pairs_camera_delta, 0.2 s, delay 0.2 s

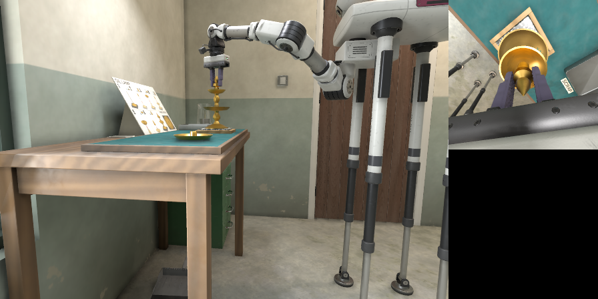R -35 -299 1196, -1 99 12, -85 -7 52, 29. Base. Camera 894, 0 -99 -12

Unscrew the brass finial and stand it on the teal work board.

position x=+1 y=+0 z=+1 rotation rx=+0.6 ry=-49.9 rz=-5.9 grip=-9
